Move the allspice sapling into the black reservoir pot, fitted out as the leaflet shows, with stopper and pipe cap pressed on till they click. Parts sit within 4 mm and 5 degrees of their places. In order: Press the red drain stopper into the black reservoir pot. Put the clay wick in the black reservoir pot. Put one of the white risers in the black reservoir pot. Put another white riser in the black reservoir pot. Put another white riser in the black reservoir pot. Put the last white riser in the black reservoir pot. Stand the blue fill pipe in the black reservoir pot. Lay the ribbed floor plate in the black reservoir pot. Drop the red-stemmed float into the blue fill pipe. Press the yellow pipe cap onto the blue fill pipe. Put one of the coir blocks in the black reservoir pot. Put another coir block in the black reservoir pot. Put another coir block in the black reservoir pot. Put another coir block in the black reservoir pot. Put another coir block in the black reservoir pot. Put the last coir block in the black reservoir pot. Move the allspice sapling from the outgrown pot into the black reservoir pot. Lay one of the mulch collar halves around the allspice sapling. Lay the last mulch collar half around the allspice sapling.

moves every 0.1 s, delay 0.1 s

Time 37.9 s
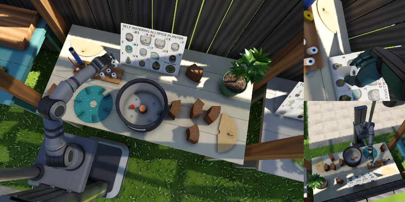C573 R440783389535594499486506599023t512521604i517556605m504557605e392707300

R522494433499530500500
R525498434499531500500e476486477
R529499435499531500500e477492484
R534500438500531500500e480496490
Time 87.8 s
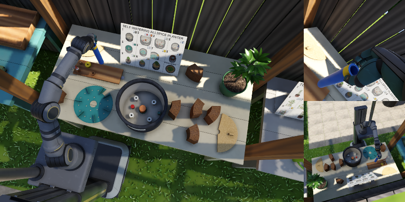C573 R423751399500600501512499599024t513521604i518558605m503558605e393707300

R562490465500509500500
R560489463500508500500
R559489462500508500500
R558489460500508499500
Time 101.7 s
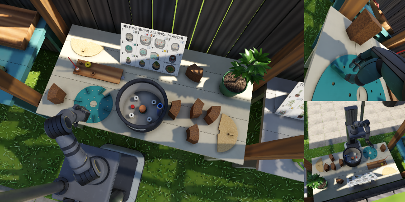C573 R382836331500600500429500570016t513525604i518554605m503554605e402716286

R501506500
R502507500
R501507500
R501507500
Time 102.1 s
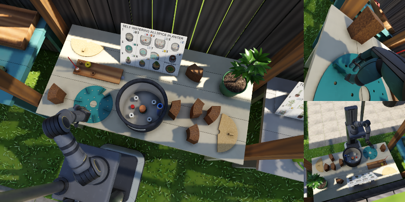C573 R382838331500600500429500570016t513525604i518554605m503554605e400718287

R501506500
R501507500e492507502
R501507500e489508501
R500506500e489507500
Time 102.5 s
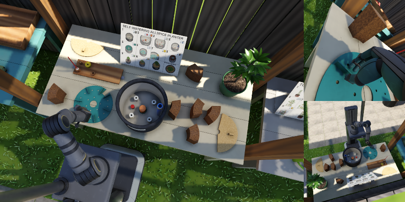C573 R382840331500600500429500570016t513525604i518554605m503554605e398720288

R501506500e492507501
R501506500
R501507500
R501507500
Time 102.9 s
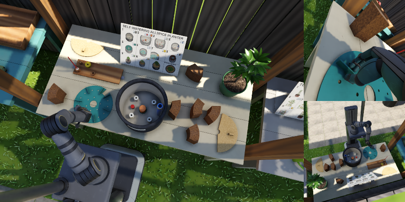C573 R382843331500600500429500570016t513525604i518554605m503554605e396722288

R501506500
R501505500
R501499500
hold
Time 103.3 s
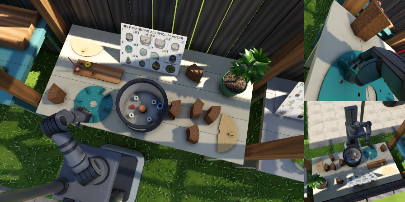C573 R382843331500600500429500570016t513525604i518553605m504553605e395723289

hold
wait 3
Rt500505500i500495500m500495500
hold
R501500500t500505500i500494500m500494500
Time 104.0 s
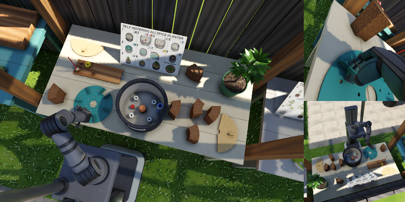C573 R382843331500600500429500570013t513526604i518552606m504551606e395723289

Rt500504500i500494500m500494500
Rt500504500i500494500m500494500
Rt500504500i500494500m500495500
Rt500505500m500499499
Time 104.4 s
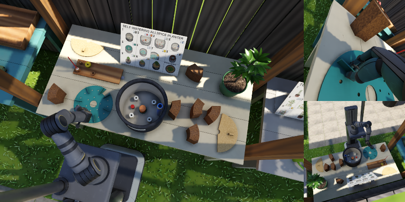C573 R382843331500600500429500570002t513531605i518545606m503545606e395723289

Rt501508497i499494497m500497498
Rt503523489i498484492m501492495
Rt505535478i497476485m501486492
Rt506536475i497474483m501485491
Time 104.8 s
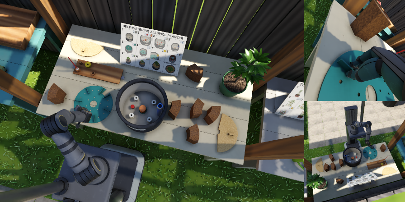C573 R382844331500600500429500570000t513534604i518543605m504543605e395723289

Rt505536476i497474484
Rm501486492
Rt506536476
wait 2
R501490500497500504500
R502479501494500508500
R502467501491500512500
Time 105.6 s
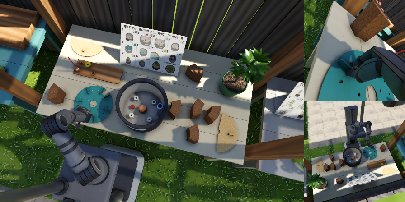C573 R382841331497600498429499570000t513534604i518543605m503543605e398721289

R503460502490499514500
R503456502489499515500
R504454502488499516500
R503454501487499516500
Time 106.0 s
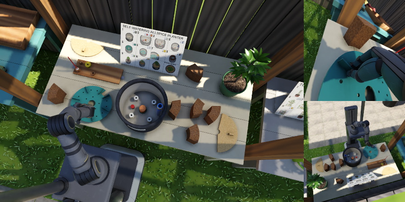C573 R382828331481597486429496570000t513534604i518543605m503543605e408713287

R503455501487499516500
R503455501487499515500
R503455501487499515500
R503456501490499513500
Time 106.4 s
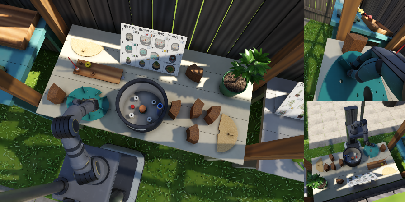C573 R382813331465589472429494570000t513534604i518543605m503543605e414709284

R503458501492500509500
R502461501496500505500
R501465500
R501463500
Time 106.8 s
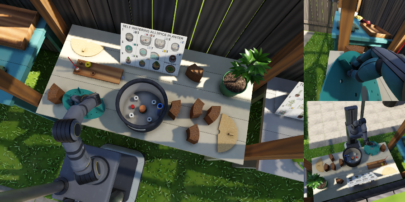C573 R382800331458584466430493571000t513534604i518543605m503544606e416705279

R502459500
R505452500500502500500
R509446500500505500500
R514444500500508500500
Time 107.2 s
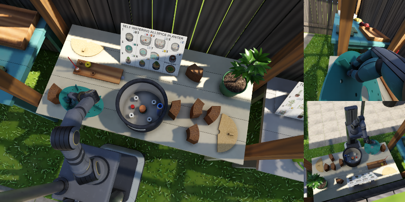C573 R383785331457584466431493572000t513534604i518543605m503544606e419699270

R519444501500510500500
R524446501500512500500
R529448502500513500500m502485490
R534451502500513500500
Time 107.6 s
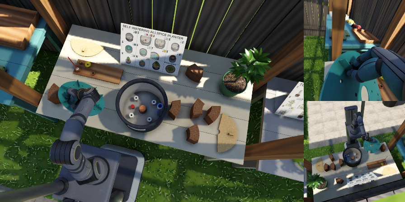C573 R390767332453583472441493580000t513534604i518543605m503544606e423694257

R538454503500513500500
R542458503500513500500
R545461504501514500500
R547463504501514500500
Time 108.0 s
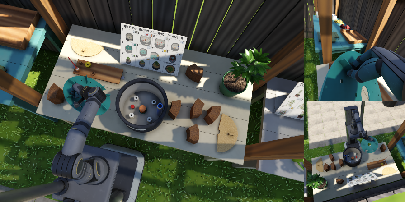C573 R403753333449583480454493588000t513534604i518543605m503543606e427692248

R548464504500514500500
R549465504500513500500
R549465504500513499500
R548466504500513499500
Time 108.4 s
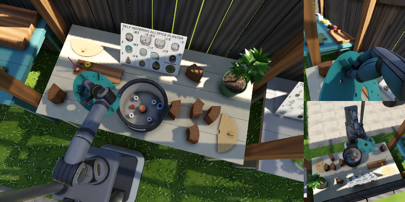C573 R418741335446583488468493595000t513534604i518543605m503543605e428692244

R548466503500513499500
R548466503500514500500
R549465504500514500500
R548465504500514500500
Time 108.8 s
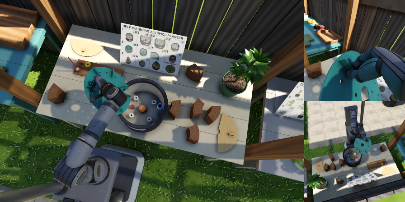C573 R434730336445583497484493598000t513534604i518543605m503543605e429692244

R548465504500513499500
R548466504500513499500
R549468504500514499500t505535477
R552474504500514500500
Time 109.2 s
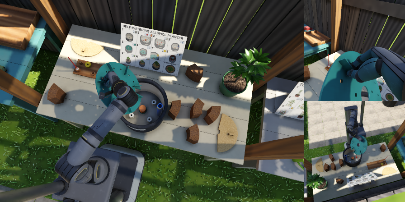C573 R450719338445583505499493600000t513534604i518543605m503543605e430693249

R553482504501514500500
R549501504501512500500
R542521503500511499500
R530539502500508499500
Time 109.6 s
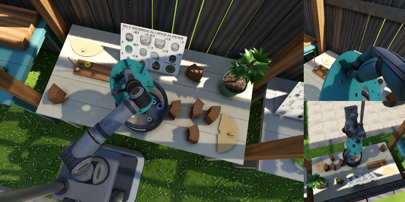C573 R466717340446583513514493599000t512534604i518543605m503543605e433694256

R518550502500506499500e499501505
R509556501
R503556501
R501550500
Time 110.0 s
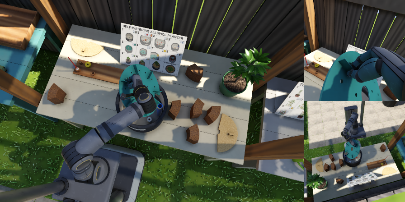C573 R471735341447583516518493598000t512534604i518543605m503543605e433695258

R501541499
R501525499
hold
R500503500m502484489
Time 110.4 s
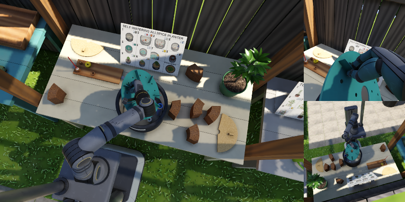C573 R471745340447583516519493598000t512534604i518543605m503543605e433695260

hold
hold
hold
R496508501500504499500
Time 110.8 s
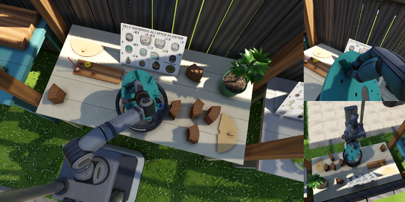C573 R471746340447583516519493598000t512534604i518543605m503543605e433695260

R491518502500507499500
R489528501499508499500
R492533501499506499500
R496536500
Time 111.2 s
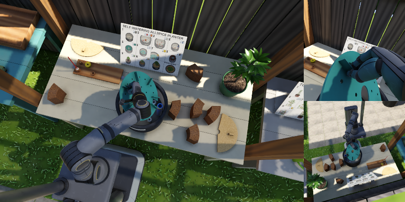C573 R468754341449584520526493596000t512534604i518543605m504543605e432694257

R499538501500502499500
R500539500
R501538500
R501533500
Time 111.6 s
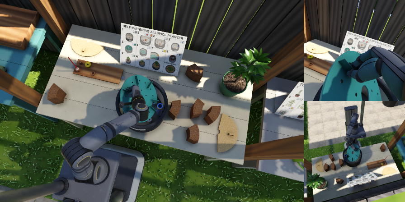C573 R468767341449584521527493596000t512534604i518543605m504543605e433695261

R501527500
R501523500
R501521500
R502520499
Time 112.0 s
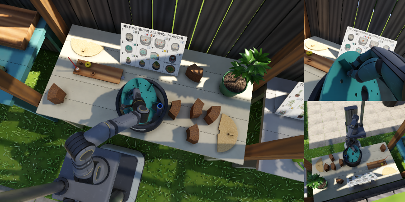C573 R468775341450584521527493596000t512534604i518543605m504543605e434697266

R503519499
R505519499
R506518499
R506520499e504509517
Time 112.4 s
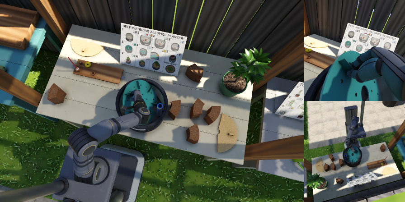C573 R469782341449584521527493596000t512534604i518543605m504543605e436700270

R505521499e504510517
R503524499
R502527499
R501528500
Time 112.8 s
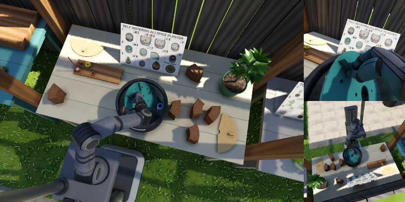C573 R470790340449584521527493596000t512534604i518543605m504543605e437703276

R501525500
R501517500
hold
hold
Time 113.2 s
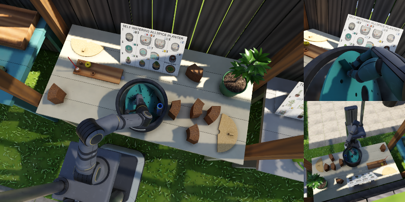C573 R470797340449584521527493596000t512534604i518543605m504543605e439706280

hold
hold
R498507501498499500500t505530483i498478488m501486491
R495515502497499500500t504525487i498482491m501487492
R493521503496499500500t503522490i498484493m501489493
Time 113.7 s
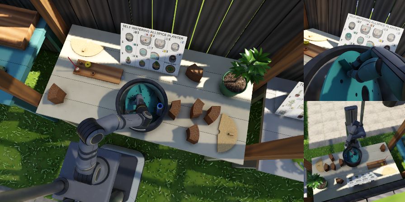C573 R470799340449584519527494596000t513534604i518543605m503543605e439707281

R493522503496499500500t503519492i499486494m501490494
R493521502496499501500t502518492i498487494
R493520502495499501500t502517493i499489495m502492495
R493519502495499501500t502516493i499490495m500492496
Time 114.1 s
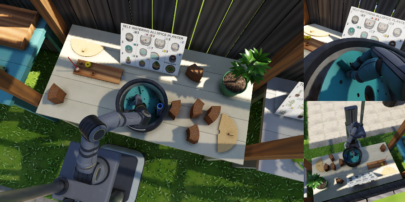C573 R467806341448584514526499597000t513532604i520542605m505543605e440711285

R493519503496498500500t501516494m499493497
R493519503496498501500i498491496m499494497
R494520502496498501500t502515494i500492496
R494519502496499501500i501492497
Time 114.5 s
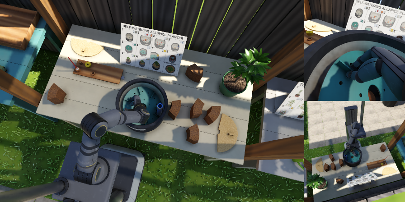C573 R465813342447585509523504597000t512531605i517542605m504542605e440714288

R495519501496499501500
R495519502i500493497
R496519502497500501500m500495498
R496519502
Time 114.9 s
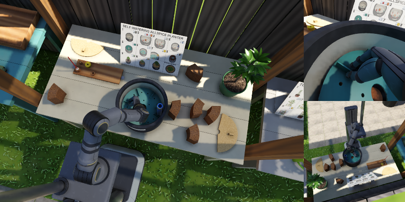C573 R463819342447585505522508597000t512531605i518541605m503542604e441718291

R497519501
R497520500e501514509
R497519500500500500500
R498516500m501497499
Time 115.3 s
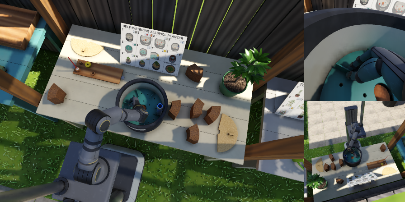C573 R462826342447585505523509597000t512530605i518541605m503541604e442723294

R499511500
R500506500
hold
Rt503515495i499496498m500498500
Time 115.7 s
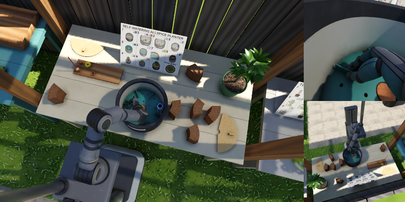C573 R461829343447585505523509597000t512531605i518541605m503541603e442725295

Rt503513496i499497499m500499501
hold
hold
R500500501
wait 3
Rt501507498i500498499m500499500
Rt500501500i500501500m500499500
Rt500499500m500501500
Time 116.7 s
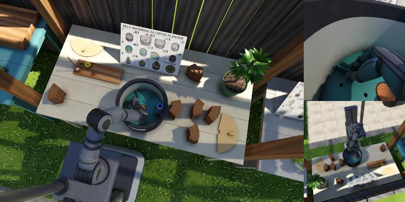C573 R461829343447585505523509597000t512530605i518542605m503542604e442725295

Rt500499500i500502500m500502500
Rt500498499i500503500m500503500
Rt500498499i500503500m500504500
Rt501495499i500508500m500510501
Rt500497500m500512501
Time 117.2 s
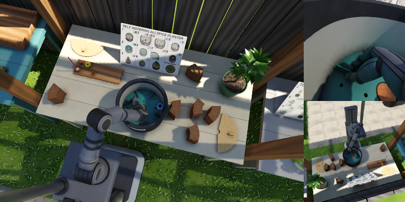C573 R461829343447585505523509597005t512527604i518545605m503544604e442725295

Rt500499500i500506500m500512501
Rm500509502
R500493501t500497500i500505500m500511502
R500481501m500511502
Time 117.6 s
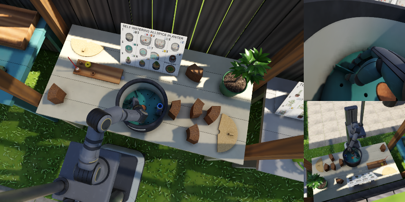C573 R461829343447585505523509597015t512525604i518552605m504554604e442724295

R500464501m500508501
R500449500m500498500
R500440500m500494500
R500436499m500494500
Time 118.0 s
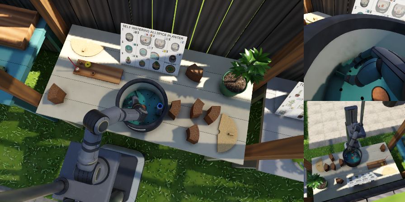C573 R461817343447585505523509597024t512522604i518556605m503562605e438715289

R500435499e483467469
R500436500
R500442500
R500453500
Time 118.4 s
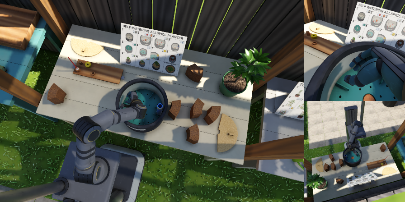C573 R461796343447585505523509597022t512522604i518556605m503557605e433704278

R500468500
hold
hold
hold
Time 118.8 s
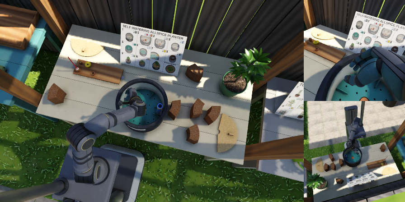C573 R461785343447585505523509597022t512522604i518556605m503557605e432701274

R501499500
hold
B501501500
B506507500
B515519500
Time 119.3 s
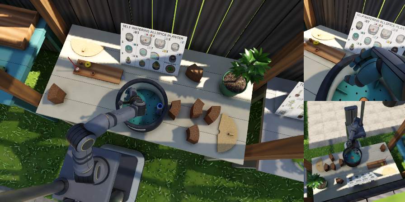C573 R461785343447585505523509597022t512522604i518556605m503557605e431701275

B524531500
B531539499
B534542499
B532540500
